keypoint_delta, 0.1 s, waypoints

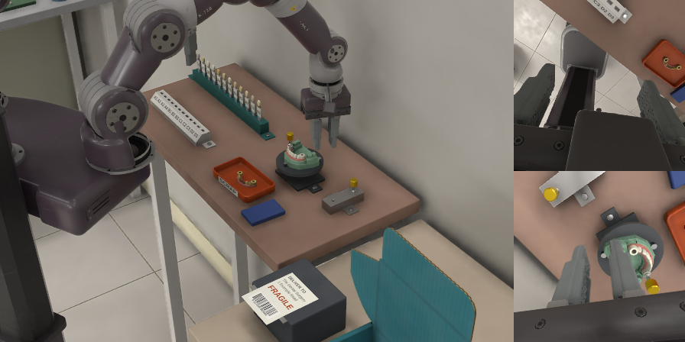R 109 940 1432, -1 100 0, -98 -1 -19, 25. L -220 808 1603, 0 100 0, 86 0 -50, 94. Base. Camera 1061, -2 58 82, 100 4 0

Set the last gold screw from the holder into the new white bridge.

R536522471500501507505501491 L500500500 B500500500
